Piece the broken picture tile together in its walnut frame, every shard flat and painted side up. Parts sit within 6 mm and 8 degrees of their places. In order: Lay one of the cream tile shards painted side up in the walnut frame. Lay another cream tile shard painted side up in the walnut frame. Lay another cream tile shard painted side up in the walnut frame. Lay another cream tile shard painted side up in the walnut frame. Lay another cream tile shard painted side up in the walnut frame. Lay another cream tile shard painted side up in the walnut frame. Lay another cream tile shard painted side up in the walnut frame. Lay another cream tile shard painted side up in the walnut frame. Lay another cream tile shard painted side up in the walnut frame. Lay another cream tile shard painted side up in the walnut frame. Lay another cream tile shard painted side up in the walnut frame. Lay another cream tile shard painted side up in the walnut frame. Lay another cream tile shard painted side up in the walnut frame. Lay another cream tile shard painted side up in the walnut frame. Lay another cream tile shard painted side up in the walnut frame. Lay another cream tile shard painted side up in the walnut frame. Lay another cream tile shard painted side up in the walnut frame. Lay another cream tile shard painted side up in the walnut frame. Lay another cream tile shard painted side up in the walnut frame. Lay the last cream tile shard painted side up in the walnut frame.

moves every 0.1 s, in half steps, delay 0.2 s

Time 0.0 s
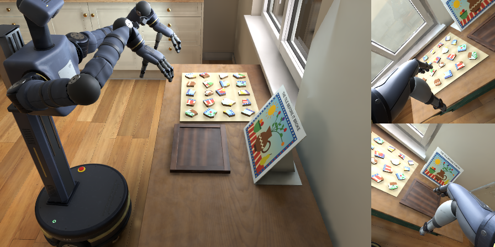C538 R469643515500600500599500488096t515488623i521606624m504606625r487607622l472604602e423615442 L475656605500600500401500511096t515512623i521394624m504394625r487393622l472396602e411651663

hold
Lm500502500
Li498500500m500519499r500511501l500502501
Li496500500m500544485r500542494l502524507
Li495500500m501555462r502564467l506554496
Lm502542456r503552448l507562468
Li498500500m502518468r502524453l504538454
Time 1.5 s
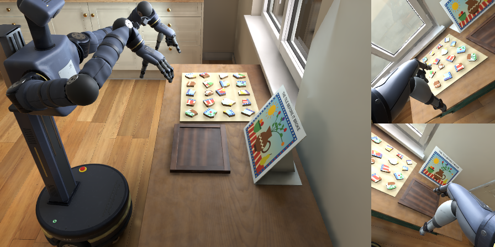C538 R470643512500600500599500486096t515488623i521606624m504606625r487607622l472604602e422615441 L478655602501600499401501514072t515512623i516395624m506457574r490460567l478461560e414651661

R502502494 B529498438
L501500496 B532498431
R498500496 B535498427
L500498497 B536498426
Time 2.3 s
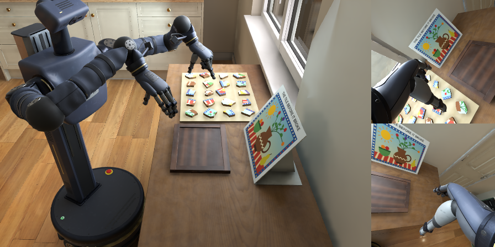C538 R476644457500600500586500449096t515488623i521606624m504606625r487607622l472604602e405615411 L518656537500600500414500551072t515512623i515394624m506457574r490460567l478461560e479651619

R499498504 B521499457
L499498504 B515499470
B508499483
R500498506 L498498509
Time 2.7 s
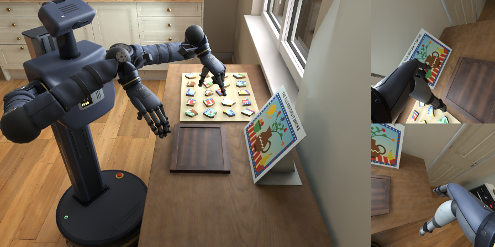C538 R472644436500600500577500437096t515488623i521606624m504606625r487607622l472604602e394615401 L526656508500600500423500563072t515512623i515394624m506457574r490460567l478461560e502651593

hold
hold
hold
hold
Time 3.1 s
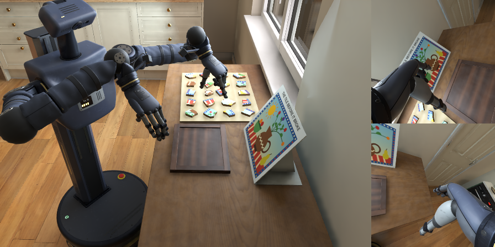C538 R471643434500600500576500435096t515488623i521606624m504606625r487607622l472604602e392615399 L526655506500600500424500565072t515512623i515394624m506457574r490460567l478461560e505651589

R499500499
hold
hold
hold
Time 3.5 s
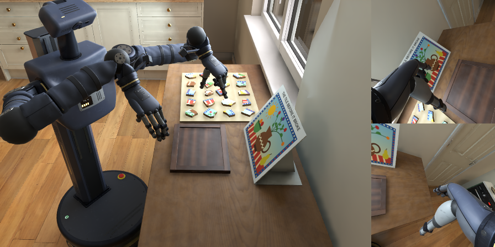C538 R471644434500600500576500435096t515488623i521606624m504606625r487607622l472604602e392615399 L526656505500600500424500565072t515512623i515394624m506457574r490460567l478461560e505651589

hold
R491500495 L501504514t500493502i500507502
R481500488 L503508532t500488501i500511501
R466498481 L509512556t500489501i500512501
R454498473 L513516576t500490499i500512495
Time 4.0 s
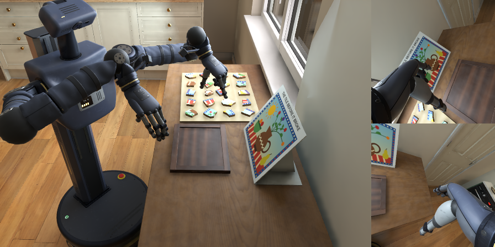C538 R471644433500600500576500435096t515488623i521606624m504606625r487607622l472604602e391615399 L527656506500600500424500565070t515511623i516396624m506457574r490460567l478461560e504651590

R443500465 L516524600t500491494i500510492
R432500459 L519528618t500492494
R424498454 L519530629t499495493i499502495e365400610
R421498451 L520532635t499498495e367412580
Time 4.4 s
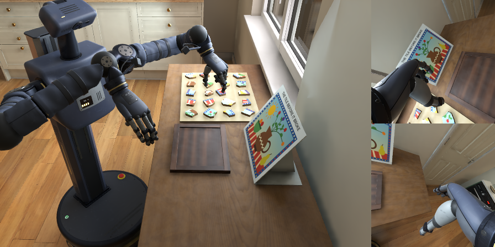C538 R462644428500600500576500435096t515488623i521606624m504606625r487607622l472604602e382617394 L529660522500600500424500565046t515496623i516414621m506457574r490460567l478461560e492645609

R420500448 L523532637t500497499i500503499r500499499l501500499e384442555
R423502448 L525534637t499500499i500499500
R423500451 L525536637t500500499i500499500
R423500451 L524534639
